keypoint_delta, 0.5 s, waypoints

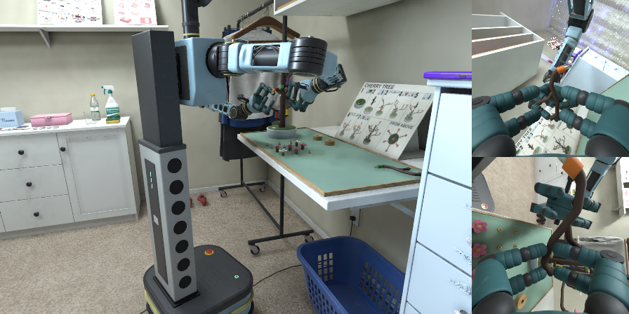R 214 132 1227, -61 43 66, -12 -88 47, 5, tips 19 -11 107, 19 10 108, -19 11 108, -19 -13 108. L 145 104 1221, 62 -42 -67, -13 78 -61, 24, tips 19 20 109, 19 -20 109, -19 -20 109, -19 20 109. Base. Camera 1168, -1 29 96, 100 3 0

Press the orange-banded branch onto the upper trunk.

R498500504497491504498500498t500502499i500495497m500494496r500506496 L505497493502500501501500500i500500500m500500500r500500500 B500500500
